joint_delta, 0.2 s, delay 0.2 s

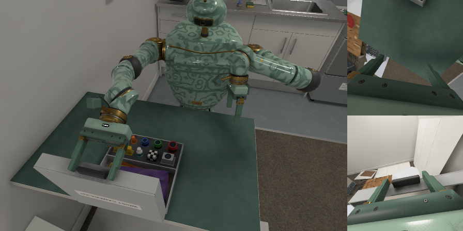R joints 117 12 -81 31 -143 49 24, 884 -240 357, 94 -10 -31, -10 -99 1, 88. L joints 114 36 -72 120 144 -136 52, 468 139 218, 26 3 -96, -95 -13 -27, 110. Torso joints 202. Base. Camera 1137 -24 798, -72 -8 -69, -13 99 1

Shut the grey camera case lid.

R499498499498498497502494 B500500500
